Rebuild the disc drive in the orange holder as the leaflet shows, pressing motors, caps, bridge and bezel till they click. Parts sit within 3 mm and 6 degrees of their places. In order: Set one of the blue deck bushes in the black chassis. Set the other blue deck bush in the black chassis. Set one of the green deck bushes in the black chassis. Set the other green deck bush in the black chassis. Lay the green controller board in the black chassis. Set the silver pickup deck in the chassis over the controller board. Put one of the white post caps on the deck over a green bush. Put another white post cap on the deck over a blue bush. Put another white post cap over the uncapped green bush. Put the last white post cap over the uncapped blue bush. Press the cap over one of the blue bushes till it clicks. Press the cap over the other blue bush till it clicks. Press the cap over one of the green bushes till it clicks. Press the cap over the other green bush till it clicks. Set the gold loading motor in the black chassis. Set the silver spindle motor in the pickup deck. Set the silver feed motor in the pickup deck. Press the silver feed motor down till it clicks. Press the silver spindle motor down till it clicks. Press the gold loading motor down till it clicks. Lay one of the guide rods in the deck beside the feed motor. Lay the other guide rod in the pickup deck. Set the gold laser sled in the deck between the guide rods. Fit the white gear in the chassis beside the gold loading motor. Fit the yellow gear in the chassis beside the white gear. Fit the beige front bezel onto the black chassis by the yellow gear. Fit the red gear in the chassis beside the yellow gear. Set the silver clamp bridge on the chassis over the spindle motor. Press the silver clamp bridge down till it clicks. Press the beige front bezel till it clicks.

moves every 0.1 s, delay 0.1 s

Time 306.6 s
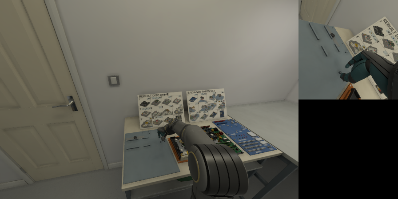C527 R511638376501600500437501578011t512523604i513556605m505535561e532560289

R424501529500451501500m500501501
R427502527500458501500m500501501
R435505525500465501500
R449511519500475501500
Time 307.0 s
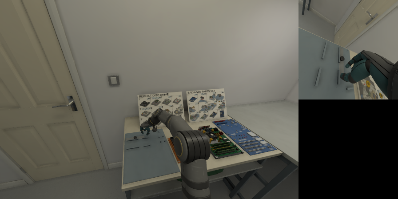C527 R486638385501600500406501534011t512523604i513556605m505536562e529570306

R464516513500483501500
R480514508501490501500
R491510504501495500500
R497505502501498500500
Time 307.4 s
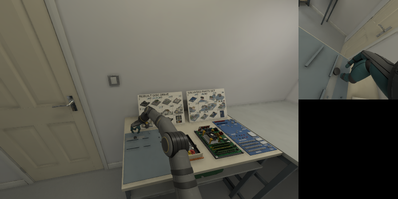C527 R471643391500600499400500509011t512523604i513556605m505536562e522584318

hold
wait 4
R501499500
R502499499
hold
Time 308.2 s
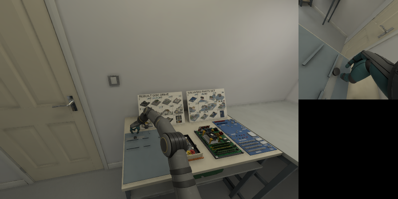C527 R470645391500600500400500507011t512523604i513556605m505536562e522586319

hold
R500499500
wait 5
R500507498t500494500i500505500
R500515495
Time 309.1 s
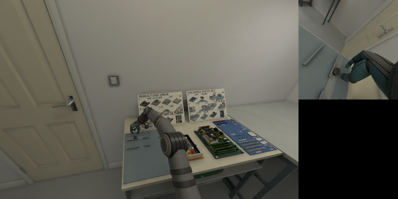C527 R470645391500600500400500507011t512523604i513556605m505536562e522585319

R500519494
R500518495
R500514497
R501510499
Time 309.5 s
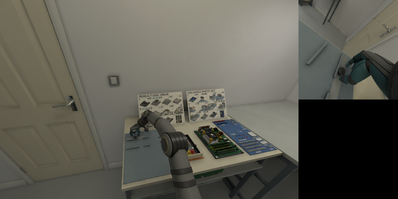C527 R470651389500600500400500507019t512517604i513561605m505537562e522585319

R501505500
hold
hold
Rt501505500i500496500
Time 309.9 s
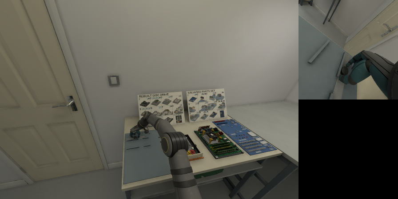C527 R470653389500600500400500507019t512517604i513561605m505537562e522586319

hold
Ri500496500
Rt500499500i500495500
hold
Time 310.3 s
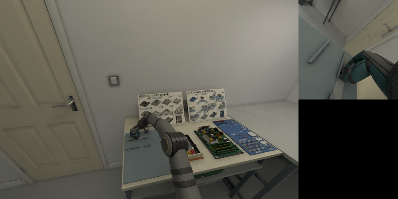C527 R470653389500600500400500507016t513520604i513558606m505537562e522586319

Ri500494500
Ri500494500
Ri500493499
Ri501492499
Ri501493499
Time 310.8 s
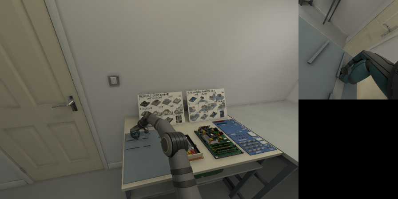C527 R470653389500600500400500507014t513519604i513553606m505537562e522586319

Rt500504500
Rt501511498i502489496m500500498
Rt502517496i503484494m500500497
Ri503484494
Rt501517496i502483494m500500497
Ri502483494
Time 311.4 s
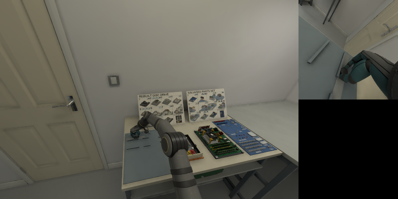C527 R470653389500600500400500507011t513520604i513551605m505537559e522586319

Rm500500497
hold
hold
Ri502487495m499496499
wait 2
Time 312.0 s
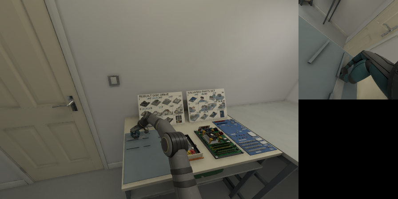C527 R470653389500600500400500507009t512521604i513551606m505534556e522586319

Rm500498501
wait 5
R500499500
R500496500
R501492500
R504485500
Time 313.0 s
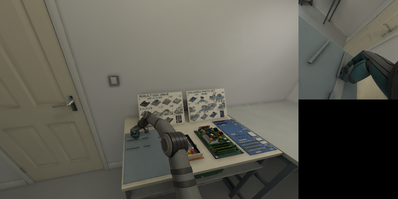C527 R470652389500600500400500507008t512521604i513552606m505532557e522585319

R510476498
R519468495
R537468489
R555474484
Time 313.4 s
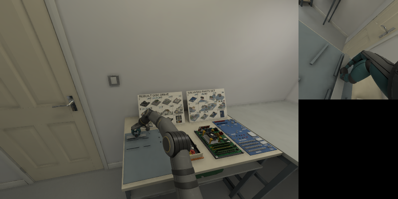C527 R475644388500600500400500507008t512521604i513552606m505532557e526579315

R568485480
R572493479
R574498479499499500500
R574500479
